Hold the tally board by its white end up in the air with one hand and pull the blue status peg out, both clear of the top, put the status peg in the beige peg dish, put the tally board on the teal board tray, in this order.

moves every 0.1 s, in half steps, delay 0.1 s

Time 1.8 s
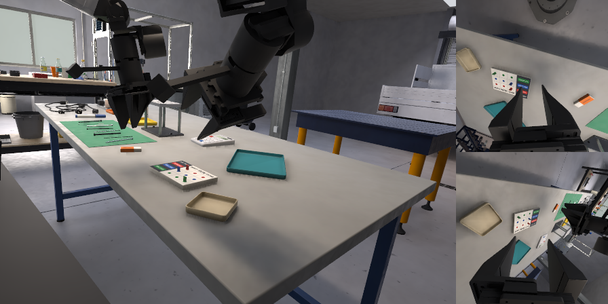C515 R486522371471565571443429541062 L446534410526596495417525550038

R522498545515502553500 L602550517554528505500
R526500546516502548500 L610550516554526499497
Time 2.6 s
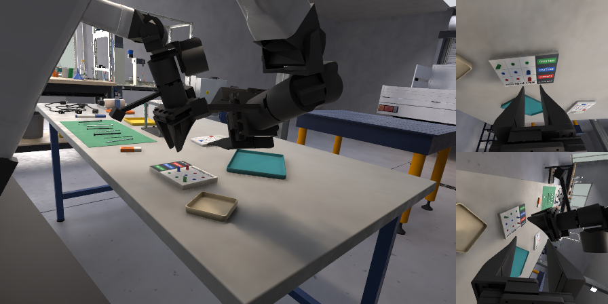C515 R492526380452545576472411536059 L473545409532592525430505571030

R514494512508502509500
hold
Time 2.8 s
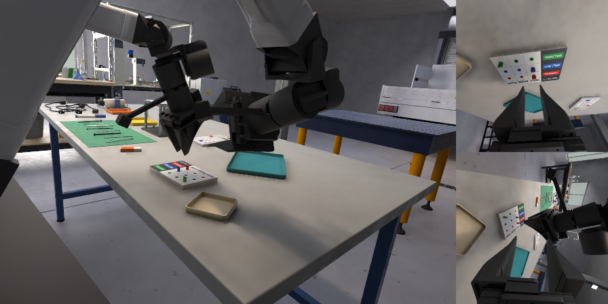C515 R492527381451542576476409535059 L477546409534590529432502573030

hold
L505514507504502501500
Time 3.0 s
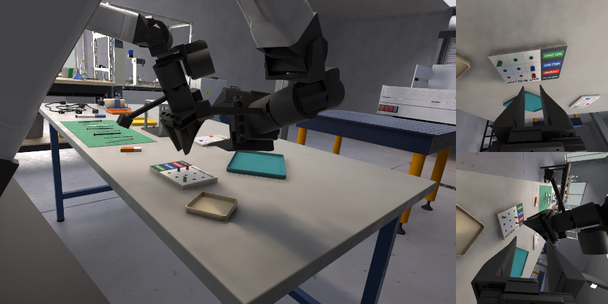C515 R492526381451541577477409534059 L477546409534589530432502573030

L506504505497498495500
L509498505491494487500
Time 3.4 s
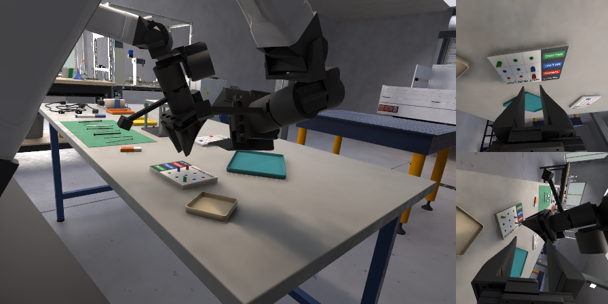C515 R492526381451541577477409534059 L477548410534589530432502573030

L506500505
R513500506 L512488505492494482500
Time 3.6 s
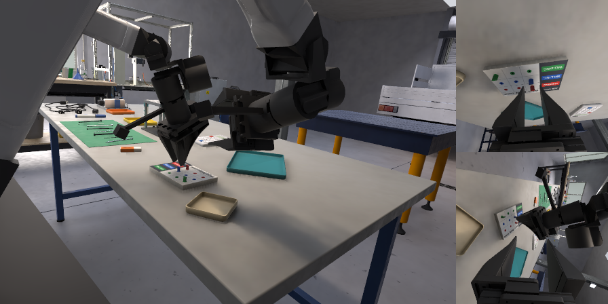C515 R492526381451541577477409534059 L474554410531591527431502572030

L516492500493496483500
L513502498494498489500
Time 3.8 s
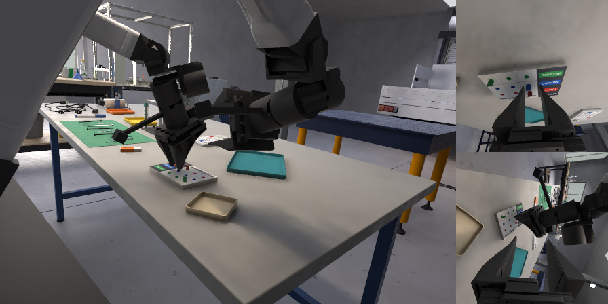C515 R492526381451541577477409534059 L474556410531591526430504571030

L511500496495498490500
L510496498
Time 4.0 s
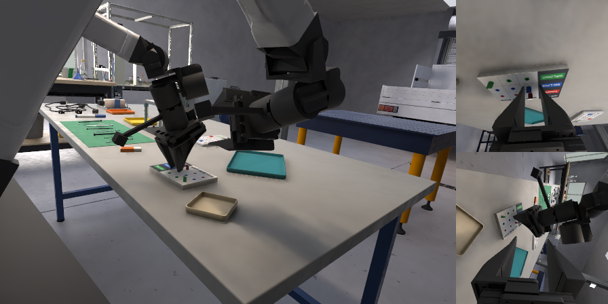C515 R492526381451541577477409534059 L474557410532591526430504571030

hold
hold
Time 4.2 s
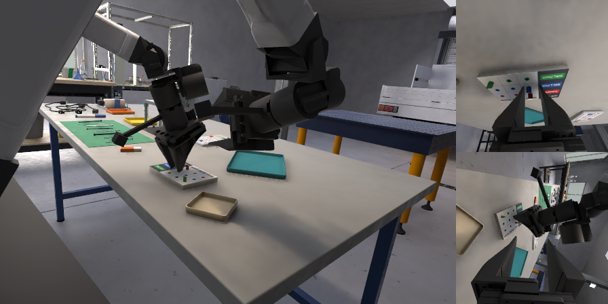C515 R492526381451541577477409534059 L474557410532591526430505571030

L508506491496498499500
L504516483496500505470
L504518483496500507500
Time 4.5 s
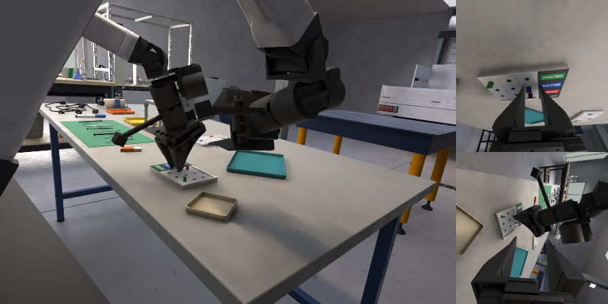C515 R492526381451541577477409534059 L474557410532591526430505571030

L500520487
hold
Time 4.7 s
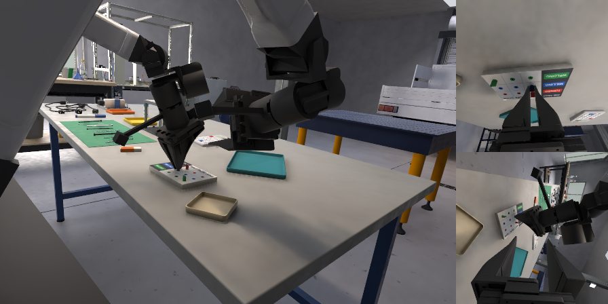C515 R492526381451541577477409534059 L475557409533591525431506572009

hold
hold
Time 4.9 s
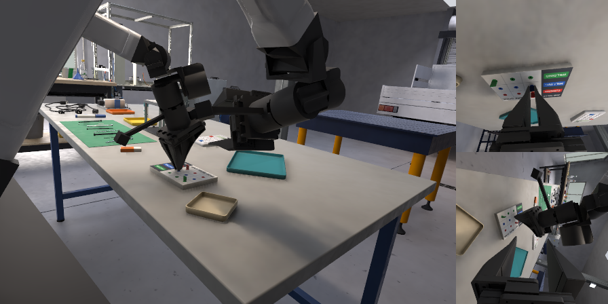C515 R492526381451541577477409534059 L475557409532591525430505572009

L507472492498504499500
L512430492499510492500
L507416485499516492500
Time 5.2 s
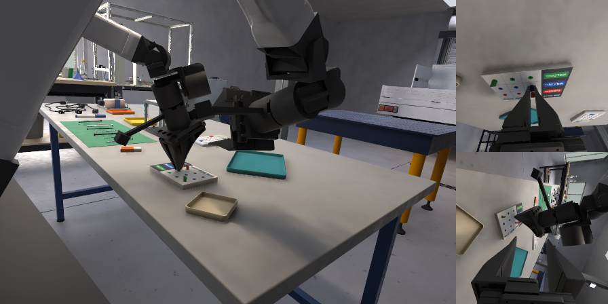C515 R492526381451541577477409534059 L475557409532592525430505572009

L498412477498522493500
L494406471499526492500
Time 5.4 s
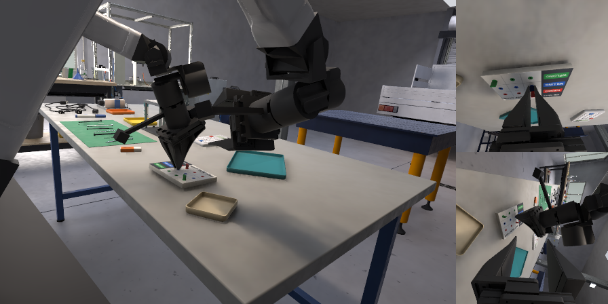C515 R492526381451541577477409534059 L475556409531592524431504573009

L495398466499528489500
L506394466500528482500
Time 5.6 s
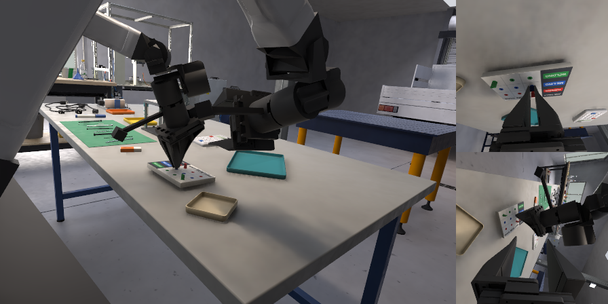C515 R492526381451541577477409534059 L473554408531592523434504575009

L515402468501528477500
L517422475
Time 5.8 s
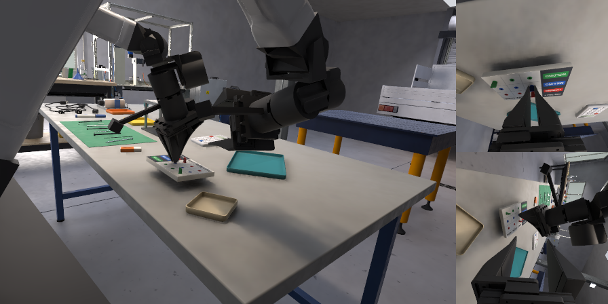C515 R492526381451541577477409534059 L473549406534592521438505578009

hold
hold
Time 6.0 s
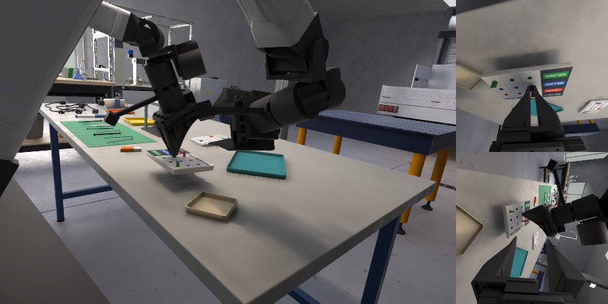C515 R492526381451541577477409534059 L473546404536591520442505581009

hold
hold
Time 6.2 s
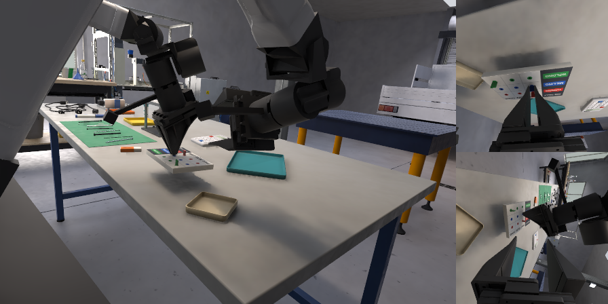C515 R492526381451541577477409534059 L473545404537591519444506583009

R498492509510500501500 L520436496493508478500
R485486514517496499500 L521420500485510471500
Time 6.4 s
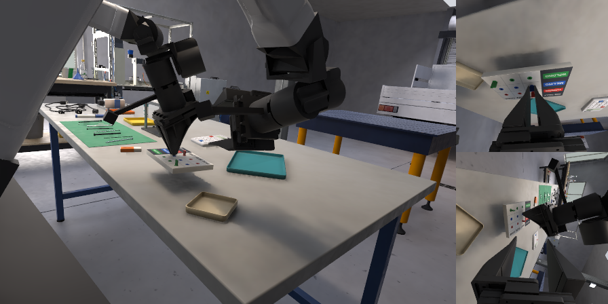C515 R492526381451541577477409534059 L473545404537591519444506583009

R478486516523496498500 L518404500478512468500
R471490515523496501500 L520388501475512462500
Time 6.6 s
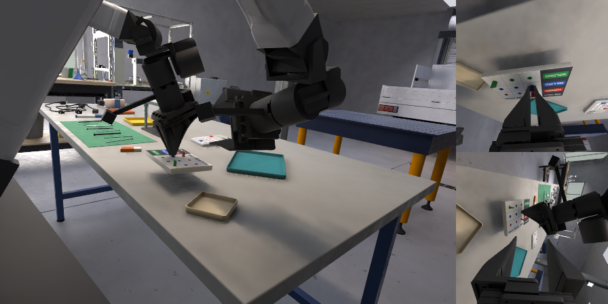C515 R492526382451540577476408532059 L472546404537591517445507583009

R471486515526496501500 L520380507474510459500
R473480519527496499500 L519384506476510461500
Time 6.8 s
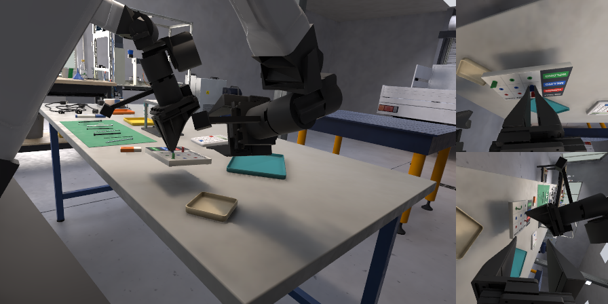C515 R490528382450537578478407530059 L472541404542590509447516583009

R475474523528496498500 L516394503480510465500
R475476526525498498500 L514406499484510470500
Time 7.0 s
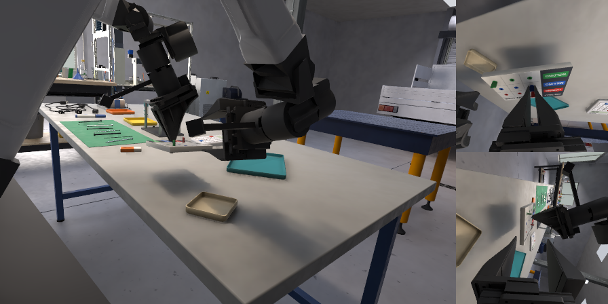C515 R488529383449533579479406526059 L472536405547588505448523582009

R474490530520500499500 L513422498488510474500
R473506535511502499500
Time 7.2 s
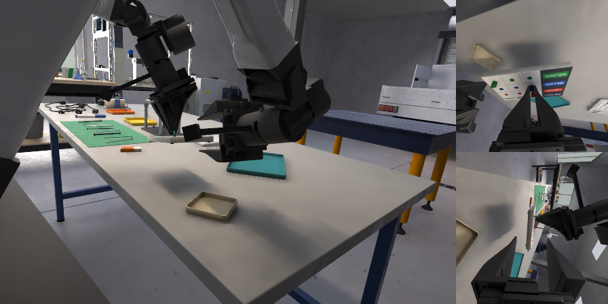C515 R487530384449530580479405523059 L472533405550587501450528582009

R470514538507504501500
R470518540504504501500
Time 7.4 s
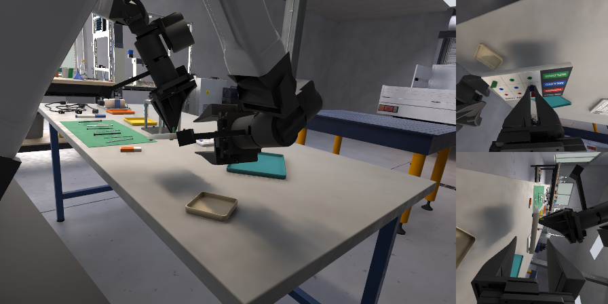C515 R484531386449529581480404521059 L472532405551586499451530582009

R470520540502504501500
R474520539500504500486
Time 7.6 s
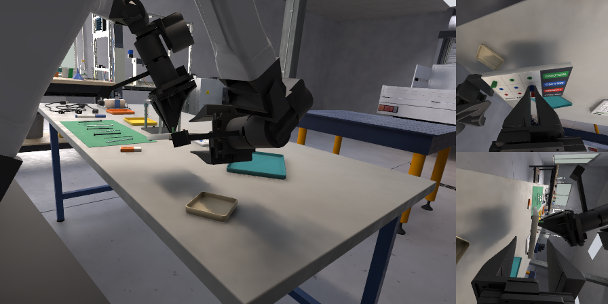C515 R482531388448527581481404520059 L472532405551586498452531582009

R477522536499504502500
R481526528
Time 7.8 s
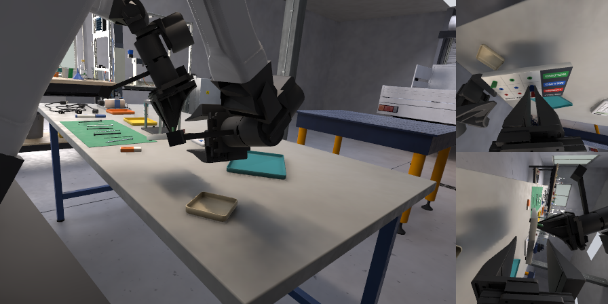C515 R480531391448526581480404518048 L472532405551586498452531582009

R486526519495504503500
hold
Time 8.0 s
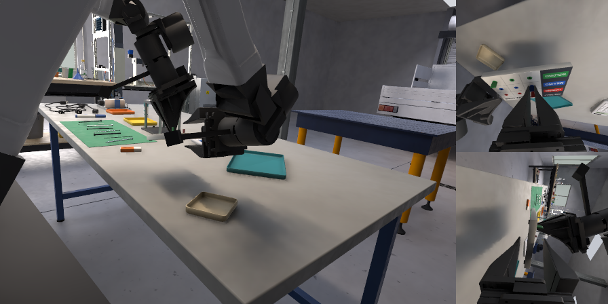C515 R478531393448526581480404518045 L472532405551586498452531582009

R496522507
R498522506496504502475
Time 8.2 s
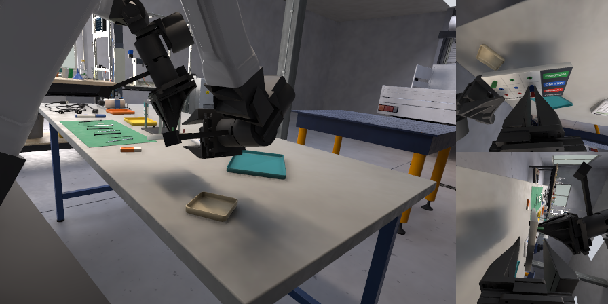C515 R478532393448526582481404518045 L472532405551586498452531582009

R497522503
hold
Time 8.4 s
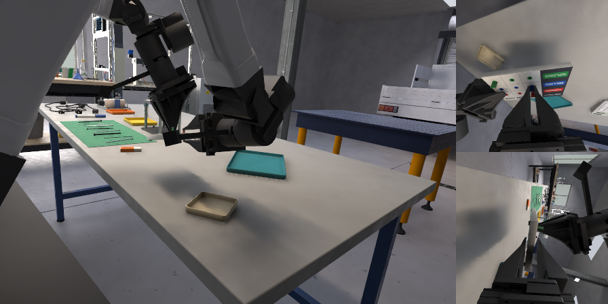C515 R478532394448526582481404518020 L472532405551586498452531582009

hold
hold
hold
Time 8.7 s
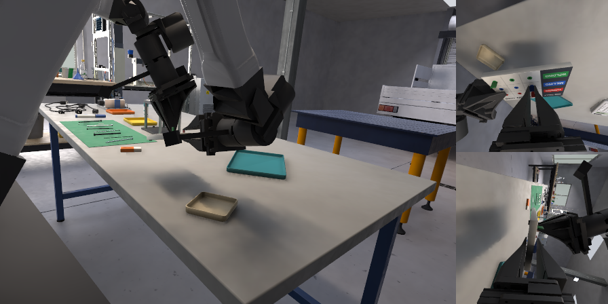C515 R478531394449525582480404518020 L472532405551586498452531582009

R496524502493502502480
hold
hold
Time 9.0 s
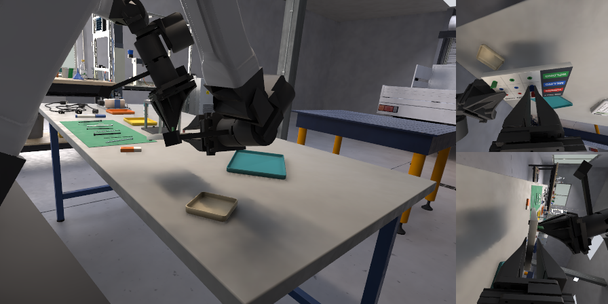C515 R478531394449525582480404518020 L472532405551586498452531582009

hold
R494522500
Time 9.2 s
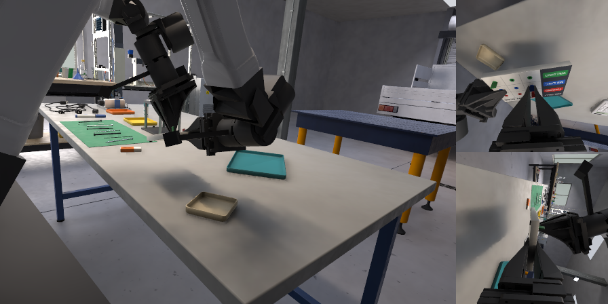C515 R478532394449526582480404518012 L472532405551586498452531582009

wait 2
R500514500496502502500 L515446505499500480500
R503506500498502499500 L516444509496498480500
R504508498497504497500 L513428516499494480500
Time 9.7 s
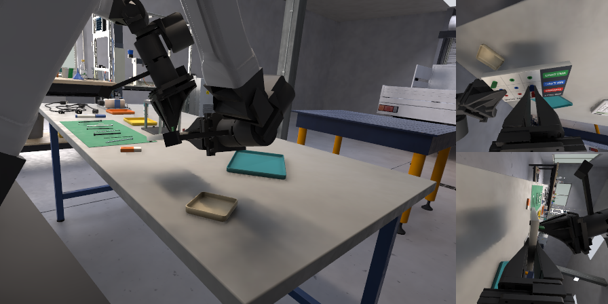C515 R478532394449526582480404518012 L472532405551586498452531582009

R504510498 L511410520503492481500
R504512498 L510402516
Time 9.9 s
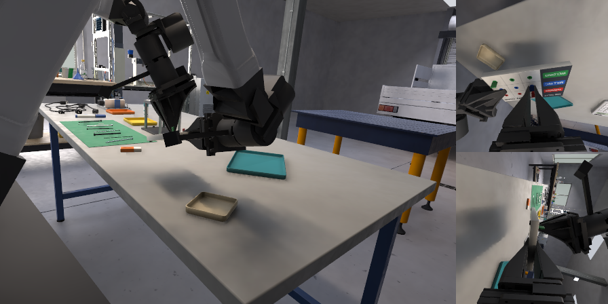C515 R478532394449526582480404518012 L472532405551586497452532582009

L506396508507492482500
R501514498 L505390504507492482500
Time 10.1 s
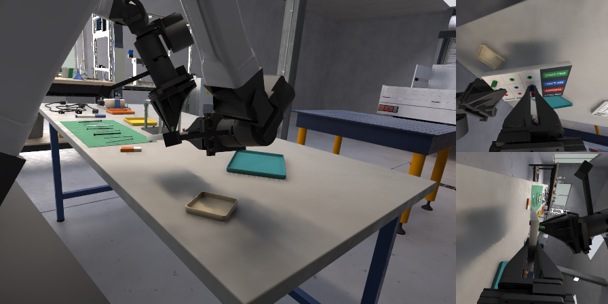C515 R478532394449526582480404518012 L471531405551586497452532582009

R501516498496504499500 L505390504509490484500
hold
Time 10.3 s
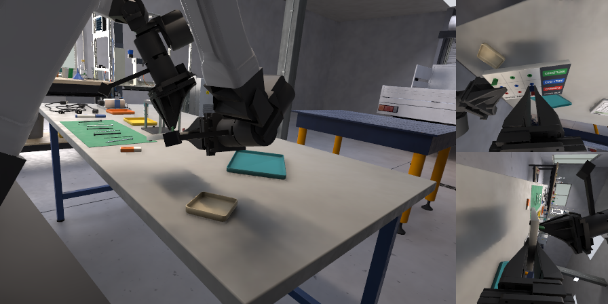C515 R478532394449525582480404518012 L471530405551586498451531581009

L505412504
hold
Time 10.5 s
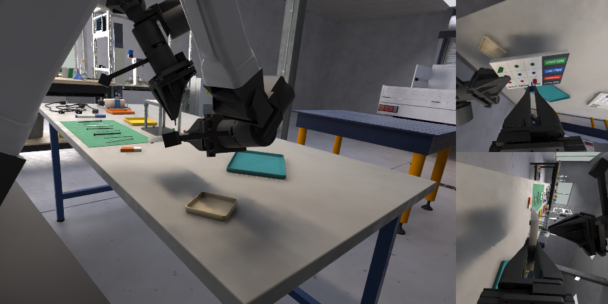C515 R479532394451527583480404519012 L472523406555584500451532581009

hold
R533502508495508503500 L505486491508502499500
